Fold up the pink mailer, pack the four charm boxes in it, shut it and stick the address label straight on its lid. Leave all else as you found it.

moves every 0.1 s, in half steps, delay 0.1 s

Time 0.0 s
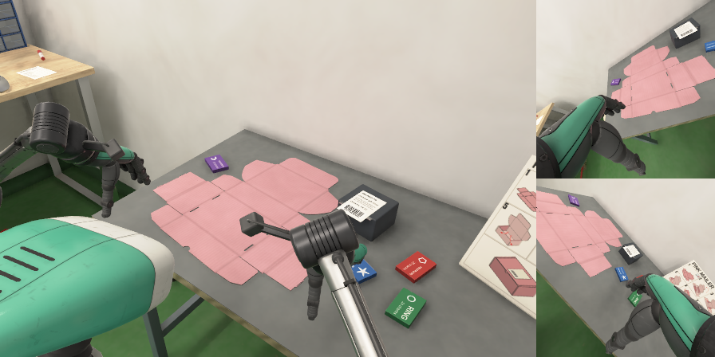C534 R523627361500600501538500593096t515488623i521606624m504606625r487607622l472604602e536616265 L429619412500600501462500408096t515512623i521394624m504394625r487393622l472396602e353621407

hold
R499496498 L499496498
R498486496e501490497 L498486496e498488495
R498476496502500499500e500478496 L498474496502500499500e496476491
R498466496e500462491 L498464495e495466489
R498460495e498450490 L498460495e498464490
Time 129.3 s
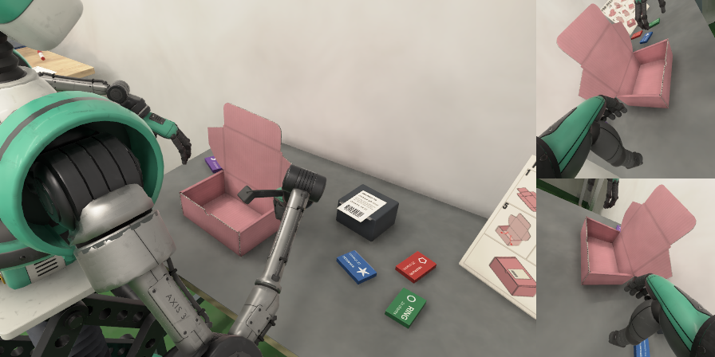C534 R510648420502600502485498599079t515500624i521594625m504594625r487594622l473592608e484625322 L429648495501600502400501506080t515501624i521406625m504406625r488405622l473406607e325581481

hold
R513502499500512500500t500498500i500502500m500503500r500502500l500505498 L506496519500488500500t500502500i500498500m500497500r500498500l500497499
R527502497500522500500t500492500i500507500m500508500r500508500l499509496 L514492542500478500500t500508500i500492500m500492500r500492500l499492496
R538502497500532500500t500490499i500509499m500510500r500509500l499510495 L527492568499468499500t500510499i500493500m500490500r500491500
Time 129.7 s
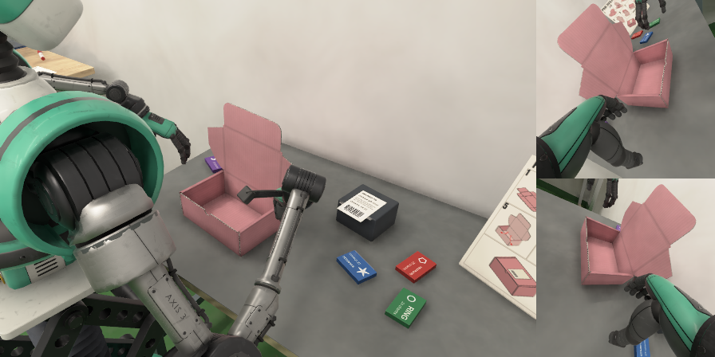C534 R511648420502600502488498599081t515499624i521595625m504594625r487595622l473593608e484626322 L429648496501600502400501503081t515501624i521405625m504405625r488405622l473405607e325582481

R543502496500536500500r500508500 L537494583499466499500i500494499r500493500l500494497
R545504496500540500500 L547502595500468500500
R547504498501540499500i500502500 L556508601500474500500
R548502499501540499500i500501500 L561512601501478499500
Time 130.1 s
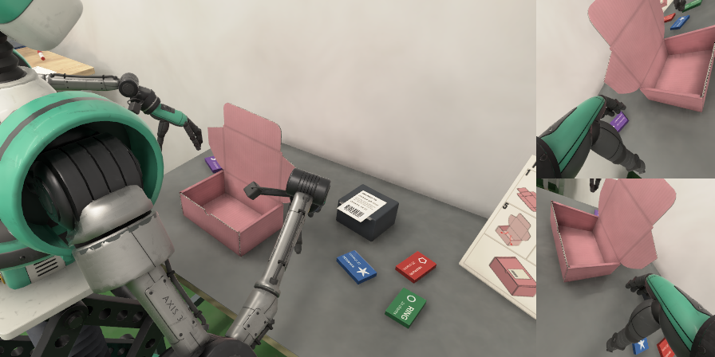C534 R520649419502600502516498599096t515489623i521604624m504604625r487606622l472601604e482627323 L438648514501600501402502479096t515511623i521396625m504396625r488395622l472397603e336592484

R548502496501540499500 L561516599501480499500
R548502496500540500500 L556524593501482499500e586530516
R547504495500538500500 L551534581503484500500
R547502498500538500500 L533546556503488500500
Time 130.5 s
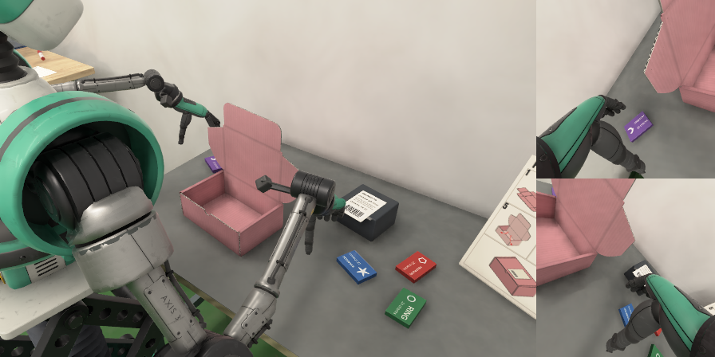C534 R529649419502600502540497592096t515489623i521604624m504604625r487606622l472601604e481628325 L448651531502600500406502467096t515511623i521396625m504396625r488395622l472397603e349598487

R547502498501540499500 L517556528
R547502498500540497500 L503542509
R545502496500540497500
R545500496501540499500
